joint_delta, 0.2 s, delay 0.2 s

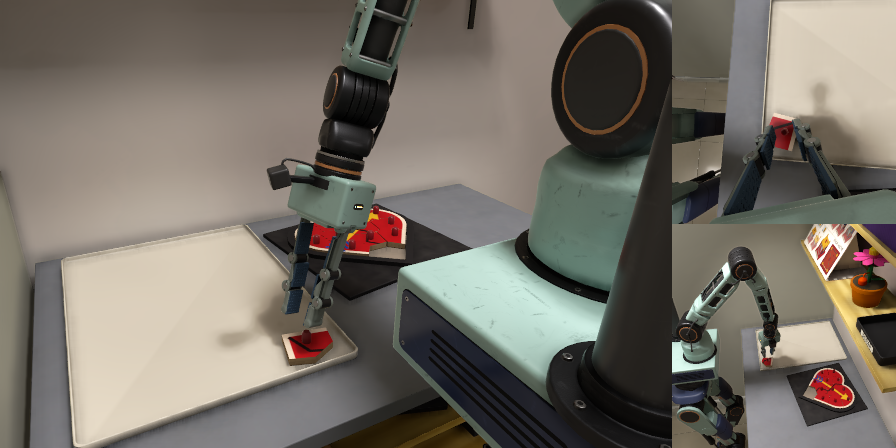R joints 11 37 22 134 20 14 -121, 335 140 856, -9 30 -95, 95 31 1, 32. Torso joints 409. Base. Camera -178 370 1227, 80 -43 -41, -47 -88 2

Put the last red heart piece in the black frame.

R500545494488487476492500
